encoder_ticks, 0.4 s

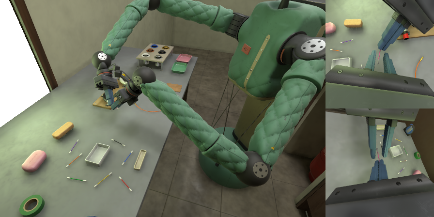R joints 108 26 -126 82 -12 40 -133, 908 12 111, 0 77 -64, 62 50 60, 1. L joints 56 28 -48 103 -132 79 -3, 890 41 113, 54 -36 -76, -76 -60 -25, 22. Torso joints 566. Camera 930 700 619, -29 -72 -63, -94 35 2
3274,2347,612,2981,1914,2500,535,1,2689,2371,1501,3218,549,2948,2018,22,566

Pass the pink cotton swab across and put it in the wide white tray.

3274,2346,612,2980,1916,2499,538,0,2694,2381,1508,3240,545,2980,2057,22,566
